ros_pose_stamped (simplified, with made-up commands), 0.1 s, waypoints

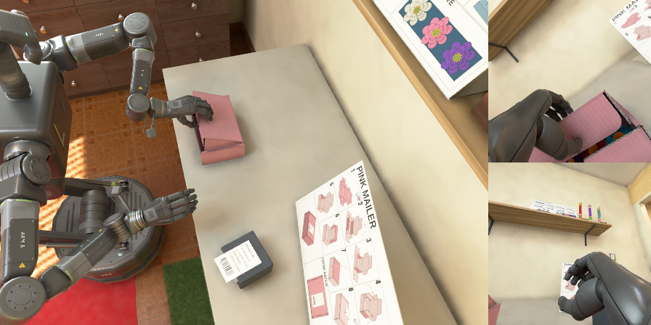R 478 -292 943, 88 40 -27, 42 -37 83, 29, tips 15 24 124, 21 69 125, 3 68 125, -13 69 122, -27 71 109. L 550 -10 922, 55 3 -84, -84 -5 -55, 44, tips 15 -18 124, 21 -77 125, 4 -78 125, -13 -76 122, -28 -75 109. Base. Camera 553 -780 1878, 10 52 -85, 98 -17 1
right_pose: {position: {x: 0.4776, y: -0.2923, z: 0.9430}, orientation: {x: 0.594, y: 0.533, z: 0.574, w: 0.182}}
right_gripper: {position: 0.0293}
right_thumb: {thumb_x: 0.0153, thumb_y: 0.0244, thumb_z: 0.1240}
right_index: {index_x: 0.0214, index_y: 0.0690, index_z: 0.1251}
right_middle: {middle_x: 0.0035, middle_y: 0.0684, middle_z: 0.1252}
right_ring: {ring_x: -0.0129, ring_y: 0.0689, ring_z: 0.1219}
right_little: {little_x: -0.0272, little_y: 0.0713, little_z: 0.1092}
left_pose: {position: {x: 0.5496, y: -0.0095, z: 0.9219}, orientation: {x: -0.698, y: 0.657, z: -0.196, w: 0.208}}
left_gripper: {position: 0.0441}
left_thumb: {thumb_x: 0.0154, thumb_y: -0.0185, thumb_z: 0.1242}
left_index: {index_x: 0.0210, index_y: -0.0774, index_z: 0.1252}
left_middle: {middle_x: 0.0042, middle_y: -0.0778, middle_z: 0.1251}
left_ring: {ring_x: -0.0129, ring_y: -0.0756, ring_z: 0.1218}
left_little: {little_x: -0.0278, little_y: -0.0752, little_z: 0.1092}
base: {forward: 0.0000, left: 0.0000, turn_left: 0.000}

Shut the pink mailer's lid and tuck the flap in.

right_pose: {position: {x: 0.4686, y: -0.3109, z: 0.9306}, orientation: {x: 0.578, y: 0.562, z: 0.552, w: 0.215}}
right_gripper: {position: 0.0303}
right_thumb: {thumb_x: 0.0153, thumb_y: 0.0240, thumb_z: 0.1241}
right_middle: {middle_x: 0.0035, middle_y: 0.0688, middle_z: 0.1249}
right_little: {little_x: -0.0272, little_y: 0.0714, little_z: 0.1092}
left_pose: {position: {x: 0.5457, y: -0.0094, z: 0.9132}, orientation: {x: -0.696, y: 0.655, z: -0.200, w: 0.214}}
left_gripper: {position: 0.0300}
left_thumb: {thumb_x: 0.0143, thumb_y: -0.0230, thumb_z: 0.1238}
left_index: {index_x: 0.0210, index_y: -0.0736, index_z: 0.1250}
left_middle: {middle_x: 0.0042, middle_y: -0.0754, middle_z: 0.1248}
left_ring: {ring_x: -0.0128, ring_y: -0.0738, ring_z: 0.1217}
left_little: {little_x: -0.0272, little_y: -0.0741, little_z: 0.1093}
base: {forward: 0.0002, left: 0.0008, turn_left: 0.001}
